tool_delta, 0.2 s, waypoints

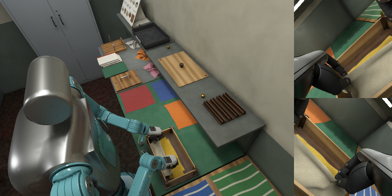R 10 960 364, 1 100 0, 93 -1 36, 0, tips 12 40 123, 22 47 125, 5 53 123. L -55 959 533, 1 100 0, -93 1 -36, 0, tips 19 -44 121, 20 -58 124, 4 -40 122. Base. Camera 1064, -9 73 68, 99 12 0

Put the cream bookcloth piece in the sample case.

R500547537489500500500t506523490i497482490m500496498 L500452536511500500500t499484492i500515494m501503498 B500500500
